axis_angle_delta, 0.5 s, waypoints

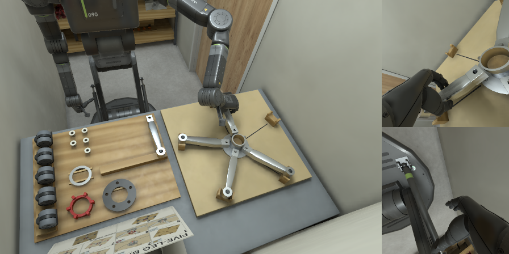R -42 -210 488, -65 53 -54, 3 -69 -72, 96, tips 15 -12 123, 21 106 124, 4 106 125, -12 107 122, -28 104 102. L 489 438 919, -25 11 -96, 3 -99 -12, 28, tips 15 -25 125, 24 -68 125, 7 -68 125, -10 -43 56, -22 -42 51. Base. Camera 1029 0 1776, -49 25 -84, 30 95 11

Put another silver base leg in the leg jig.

right position: 0.0 0.0 0.0; rotation: 0.98 -0.21 -0.01 0.1; thumb: 0.0 0.0 0.0; index: 0.0 0.0 0.0; middle: 0.0 0.0 0.0; ring: 0.0 0.0 0.0; little: 0.0 0.0 0.0
left position: 0.0 0.0 -0.4; gripper: 1.3; thumb: 0.3 -2.5 -0.7; index: -0.1 1.3 -0.3; middle: -0.1 1.1 -0.4; ring: 0.0 0.0 0.0; little: 0.0 0.0 0.0
base: 0.0 0.0 0.0
